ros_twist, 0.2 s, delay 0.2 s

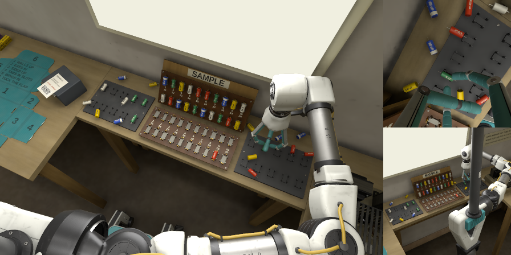R 518 -485 50, -2 -8 -100, -99 16 1, 46, tips 0 53 154, 15 8 200, -15 9 200. Base. Camera 96 -334 873, 45 13 -88, 24 -97 -2

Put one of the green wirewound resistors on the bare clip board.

twist: {linear: {x: 0.000, y: 0.000, z: 0.000}, angular: {x: 0.00, y: 0.00, z: 0.00}}
gripper: {position: 0.045}
thumb: {thumb_x: 0.000, thumb_y: 0.000, thumb_z: 0.000}
index: {index_x: 0.000, index_y: 0.000, index_z: 0.000}
middle: {middle_x: 0.000, middle_y: 0.000, middle_z: 0.000}
cmd_vel: {linear: {x: 0.000, y: 0.000}, angular: {z: 0.00}}
